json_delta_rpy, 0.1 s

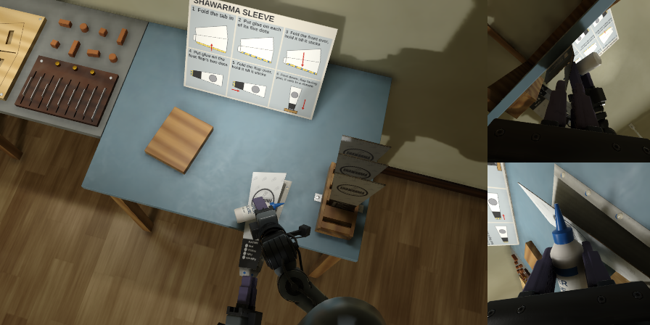R 532 10 848, 70 17 -69, -67 -17 -72, 39. L 343 45 809, 98 -18 0, 10 58 81, 13. Base. Camera 205 60 2091, 35 -1 -94, -3 -100 0

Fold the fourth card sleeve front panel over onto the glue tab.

{"right": {"position": {"x": -0.6, "y": -3.2, "z": -5.0}, "grip": 0.01}, "left": {"position": {"x": -1.6, "y": 10.7, "z": -5.1}, "rotation": {"roll": 3.0, "pitch": -0.8, "yaw": -0.5}}}
